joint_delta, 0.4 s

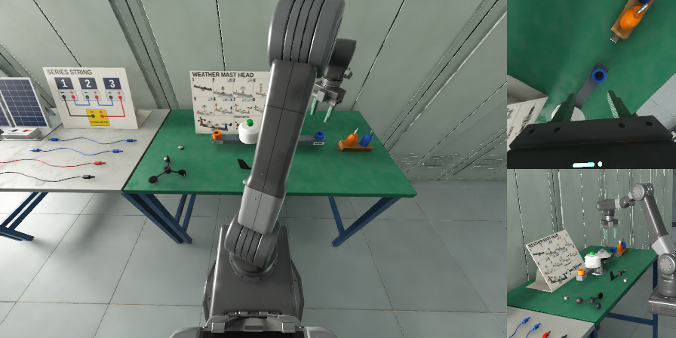R joints 24 35 63 0 82 29, 542 -282 186, -1 1 -100, -79 -61 0, 60. Torso joints 350. Base. Head 0 50. Camera -91 -1 588, 64 0 -77, 0 -100 0

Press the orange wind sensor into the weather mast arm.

R588584384498529144500 B500500500
